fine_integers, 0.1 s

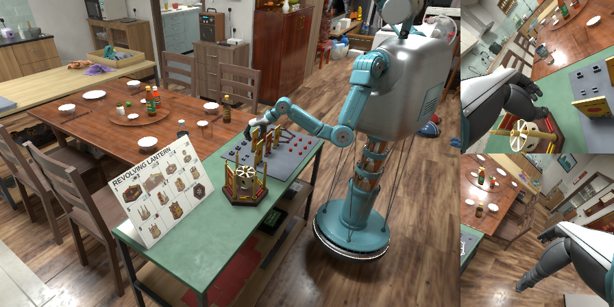R 460 -109 691, 0 0 -100, 100 0 0, 96, tips 15 -12 123, 21 106 124, 4 106 125. L 330 595 208, 6 7 -100, -72 -68 -9, 26, tips 15 -26 124, 21 -67 125, 4 -67 125. Base. Camera -550 1433 927, 65 -51 -55, -62 -79 0
45976,-10860,69085,-22189,-22209,34,9600,1502,-1200,12308,2122,10562,12426,404,10631,12533,33021,59469,20767,-28043,12105,-425,2585,1521,-2645,12441,2135,-6736,12527,358,-6724,12483,0,0,0

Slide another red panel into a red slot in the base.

45977,-10867,69082,-22185,-22208,24,9600,1500,-1198,12309,2123,10560,12426,403,10630,12534,34876,54359,20088,-27322,14123,-572,2608,1534,-2627,12444,2133,-6766,12525,361,-6728,12479,-15,19,0
